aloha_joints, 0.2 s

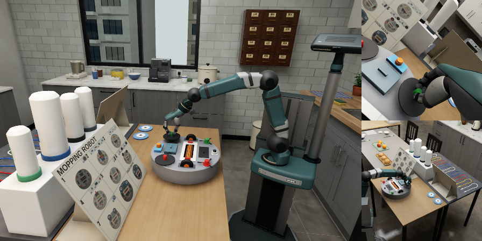R joints 62 12 98 33 0, 334 -493 987, 0 0 -100, 47 -89 0, 9, tips 16 34 124, 23 59 125, 6 58 125. Torso joints 473. Base. Camera 1246 125 1495, -79 -49 -37, -53 85 2
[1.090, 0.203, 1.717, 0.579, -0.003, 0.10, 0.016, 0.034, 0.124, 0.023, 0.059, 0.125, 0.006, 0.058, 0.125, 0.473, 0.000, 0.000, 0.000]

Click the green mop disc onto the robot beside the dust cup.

[1.090, 0.204, 1.717, 0.579, -0.003, 0.00, 0.018, 0.051, 0.118, 0.022, 0.050, 0.122, 0.006, 0.049, 0.121, 0.473, 0.000, 0.000, 0.000]
